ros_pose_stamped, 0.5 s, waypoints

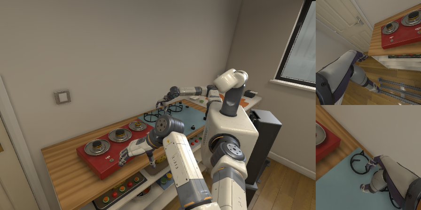R 461 -480 134, 0 1 -100, 91 -42 0, 63, tips 15 8 124, 24 85 125, 6 86 125, -10 41 65, -21 40 59. L 399 301 291, 0 0 -100, -100 0 0, 96, tips 15 12 123, 21 -106 124, 4 -106 125, -13 -107 122, -28 -104 102. Base. Camera 255 729 754, 18 -89 -42, -97 -22 6
right_pose: {position: {x: 0.4608, y: -0.4795, z: 0.1339}, orientation: {x: -0.842, y: -0.540, z: -0.002, w: 0.003}}
right_gripper: {position: 0.0630}
right_thumb: {thumb_x: 0.0152, thumb_y: 0.0079, thumb_z: 0.1245}
right_index: {index_x: 0.0240, index_y: 0.0855, index_z: 0.1254}
right_middle: {middle_x: 0.0059, middle_y: 0.0863, middle_z: 0.1253}
right_ring: {ring_x: -0.0101, ring_y: 0.0407, ring_z: 0.0654}
right_little: {little_x: -0.0212, little_y: 0.0395, little_z: 0.0590}
left_pose: {position: {x: 0.3993, y: 0.3006, z: 0.2915}, orientation: {x: 0.708, y: -0.707, z: 0.001, w: 0.001}}
left_gripper: {position: 0.0960}
left_thumb: {thumb_x: 0.0151, thumb_y: 0.0120, thumb_z: 0.1231}
left_index: {index_x: 0.0211, index_y: -0.1057, index_z: 0.1242}
left_middle: {middle_x: 0.0040, middle_y: -0.1062, middle_z: 0.1253}
left_ring: {ring_x: -0.0125, ring_y: -0.1069, ring_z: 0.1215}
left_little: {little_x: -0.0281, little_y: -0.1044, little_z: 0.1022}
base: {forward: 0.0000, left: 0.0000, turn_left: 0.000}

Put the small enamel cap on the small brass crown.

right_pose: {position: {x: 0.3655, y: -0.6548, z: 0.1292}, orientation: {x: -0.901, y: -0.434, z: 0.000, w: 0.002}}
right_gripper: {position: 0.0632}
right_thumb: {thumb_x: 0.0151, thumb_y: 0.0081, thumb_z: 0.1245}
right_index: {index_x: 0.0240, index_y: 0.0856, index_z: 0.1253}
right_ring: {ring_x: -0.0102, ring_y: 0.0407, ring_z: 0.0655}
right_little: {little_x: -0.0209, little_y: 0.0397, little_z: 0.0588}
left_pose: {position: {x: 0.3995, y: 0.3006, z: 0.2914}, orientation: {x: 0.708, y: -0.707, z: 0.000, w: 0.000}}
base: {forward: 0.0001, left: 0.0001, turn_left: 0.000}
